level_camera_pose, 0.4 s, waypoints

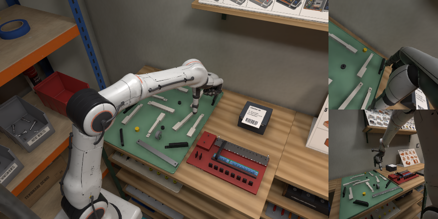R 112 812 845, 1 100 2, 53 -2 85, 96, tips 22 -15 175, 22 143 178, 9 62 106, -14 57 94, -30 56 84. Base. Camera 1801, -6 71 70, 100 9 0
R528703461501600502553498585096t500500500i500500500m500500500r500500500l500500500 B500500500

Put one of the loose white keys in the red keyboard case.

R524710482501600503553497585096i500505499
